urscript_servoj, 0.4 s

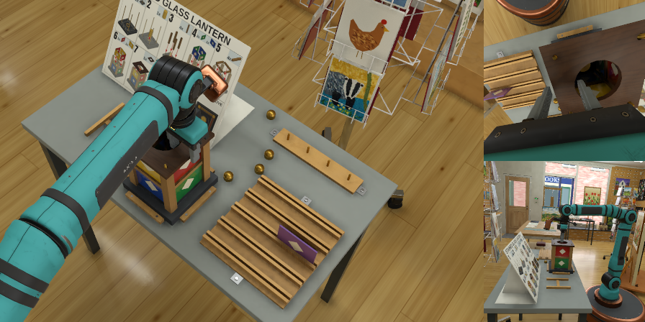R joints -11 -9 102 -1 85 13, 561 98 201, 4 0 -100, 2 100 0, 50. Camera 78 -397 1172, 46 32 -83, 62 -78 4
servoj([-0.1980, -0.1639, 1.7809, -0.0112, 1.4786, 0.2185])
rq_move(138)

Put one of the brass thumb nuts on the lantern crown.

servoj([-0.1634, -0.1043, 1.6084, 0.0025, 1.5998, -0.1753])
